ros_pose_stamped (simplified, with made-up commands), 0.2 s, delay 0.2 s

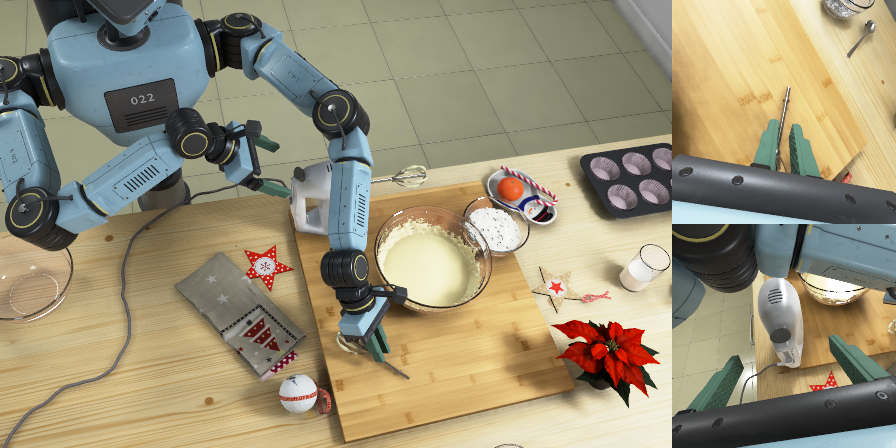R 353 206 248, 11 75 -65, 99 -15 -1, 105. L 711 297 56, 58 21 -79, 60 -77 23, 15. Camera 1077 -53 1213, -49 27 -83, 38 92 8
right_pose: {position: {x: 0.3534, y: 0.2057, z: 0.2484}, orientation: {x: -0.690, y: -0.592, z: -0.313, w: 0.275}}
right_gripper: {position: 0.1050}
left_pose: {position: {x: 0.7112, y: 0.2967, z: 0.0557}, orientation: {x: 0.882, y: 0.341, z: 0.325, w: 0.004}}
left_gripper: {position: 0.0149}

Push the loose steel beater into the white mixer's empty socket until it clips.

right_pose: {position: {x: 0.3532, y: 0.2058, z: 0.2486}, orientation: {x: -0.690, y: -0.592, z: -0.313, w: 0.275}}
left_pose: {position: {x: 0.7131, y: 0.2942, z: 0.0376}, orientation: {x: 0.882, y: 0.340, z: 0.325, w: 0.004}}
